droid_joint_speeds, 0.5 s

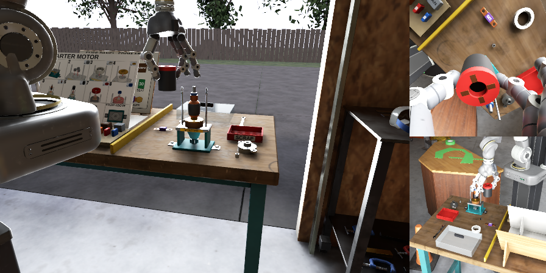R joints 16 11 24 114 -24 67 13, 512 46 226, -1 -1 -100, 93 -36 -1, 51, tips 0 -38 176, 30 95 177, 0 36 178, -30 94 176. Torso joints 787. Base. Camera -167 -529 329, 79 50 -34, 54 -84 1

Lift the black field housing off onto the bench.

[-0.11, 0.35, 0.04, 0.16, -0.09, -0.55, 0.70, 0.76, 0.000, 0.000, 0.000, 0.000, 0.000, 0.000, 0.000, 0.000, 0.000, 0.000, 0.000, 0.000, 0.000, 0.000, 0.000, 0.000]
